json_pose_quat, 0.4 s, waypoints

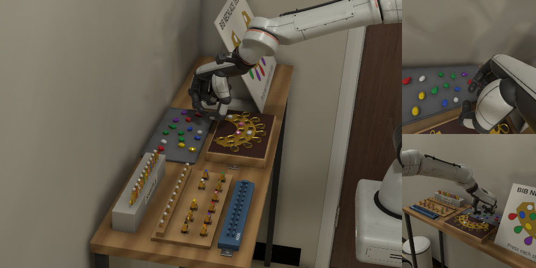R 611 -19 902, 9 12 -99, 75 -66 -1, 10, tips 25 43 156, 25 88 156, 9 62 106, -14 57 94, -31 55 85. Base. Camera 338 1573 1685, 16 -87 -46, -98 -19 4
{"arm": {"position": [0.611, -0.019, 0.902], "rotation": [0.037, -0.908, -0.412, -0.068], "gripper": 0.010, "thumb": [0.025, 0.043, 0.156], "index": [0.025, 0.088, 0.156], "middle": [0.009, 0.062, 0.106], "ring": [-0.014, 0.057, 0.094], "little": [-0.031, 0.055, 0.085]}, "base": [0.000, 0.000, 0.000]}

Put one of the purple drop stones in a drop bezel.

{"arm": {"position": [0.694, -0.055, 0.873], "rotation": [0.049, -0.936, -0.312, -0.153], "gripper": 0.009, "thumb": [0.024, 0.045, 0.155], "ring": [-0.014, 0.057, 0.093], "little": [-0.030, 0.056, 0.084]}}
